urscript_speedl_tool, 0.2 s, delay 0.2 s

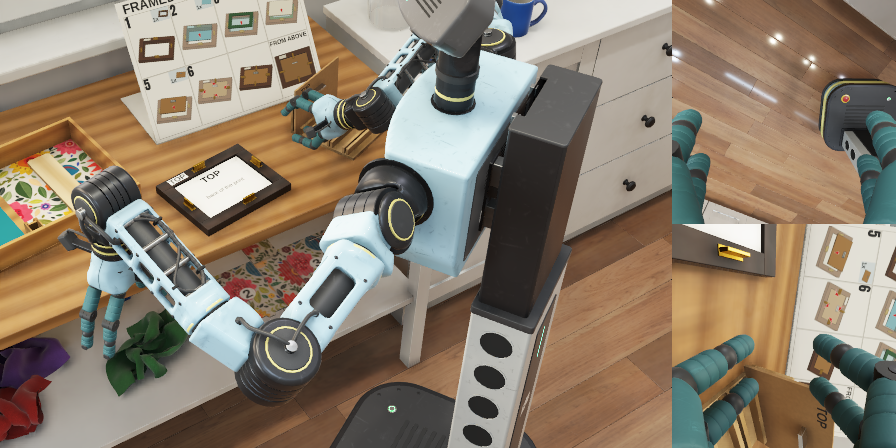R -38 1270 1686, -68 52 52, -39 -85 35, 41, tips 19 -29 131, 19 28 131, -19 28 131, -19 -28 131. L -267 1102 994, 0 100 0, 45 0 90, 112, tips 19 66 131, 19 -66 131, -19 -66 131, -19 66 131. Base. Camera 1371, 2 68 73, 100 -3 0

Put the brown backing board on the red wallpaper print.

speedl(in_tool([-0.215, 0.007, -0.014, -0.58, 0.10, -0.06]), a=5) # right
rq_move(162) # right
set_thumb([0.000, 0.000, 0.000]) # right
set_index([0.000, 0.000, 0.000]) # right
set_middle([0.000, 0.000, 0.000]) # right
set_ring([0.000, 0.000, 0.000]) # right
speedl(in_tool([0.000, 0.000, 0.000, 0.00, 0.00, 0.00]), a=5) # left
rq_move(0) # left
set_thumb([0.000, 0.000, 0.000]) # left
set_index([0.000, 0.000, 0.000]) # left
set_middle([0.000, 0.000, 0.000]) # left
set_ring([0.000, 0.000, 0.000]) # left
set_base([0.000, 0.000, 0.00])
